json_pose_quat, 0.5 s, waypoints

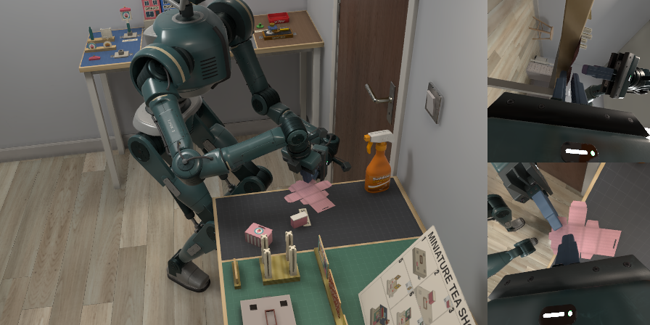R 510 -171 45, 7 28 -96, 96 -26 -1, 0. L 498 -130 1, 6 -100 1, 0 1 100, 11. Base. Camera 1005 -1358 1060, -41 69 -59, 88 47 -6
{"right": {"position": [0.510, -0.171, 0.045], "rotation": [0.093, -0.786, -0.600, -0.115], "gripper": 0.000}, "left": {"position": [0.498, -0.130, 0.001], "rotation": [0.711, 0.703, 0.023, 0.020], "gripper": 0.011}, "base": [0.000, 0.000, 0.000]}

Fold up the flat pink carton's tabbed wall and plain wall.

{"right": {"position": [0.510, -0.171, 0.044]}, "left": {"gripper": 0.002}}
